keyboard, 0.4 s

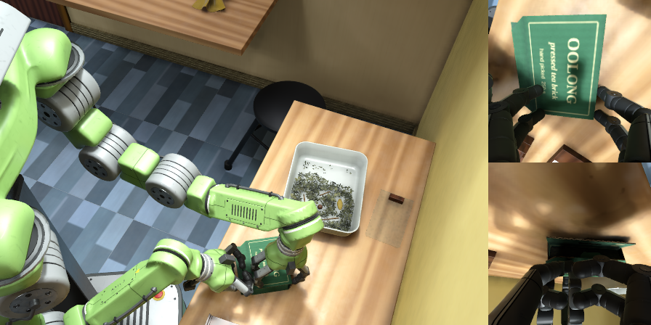R 2 1082 473, 62 75 21, -33 0 95, 0, tips 0 0 146, 18 11 108, -18 11 108, -18 -11 108. L 74 1086 476, -14 99 -3, 98 15 15, 71, tips 18 43 147, 18 -43 147, -18 -43 147, -18 43 147. Base. Camera 1907, 0 80 60, 100 0 0

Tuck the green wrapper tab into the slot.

R> a6 r2
